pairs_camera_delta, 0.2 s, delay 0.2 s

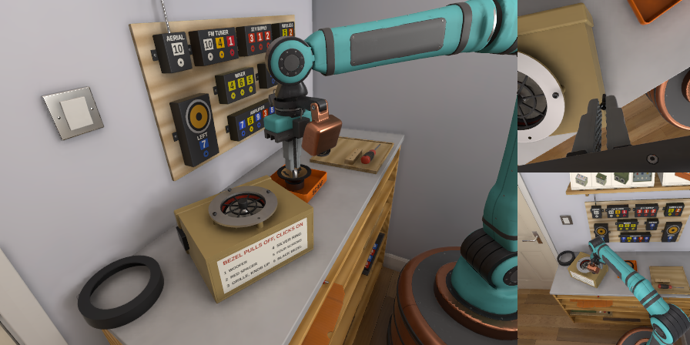R 79 -21 637, 10 88 47, 83 -33 45, 7. Camera 1301, -10 -88 -46

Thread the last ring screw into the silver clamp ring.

position x=-67 y=+34 z=-89 rotation rx=-4.2 ry=-33.8 rz=-18.2 grip=-7
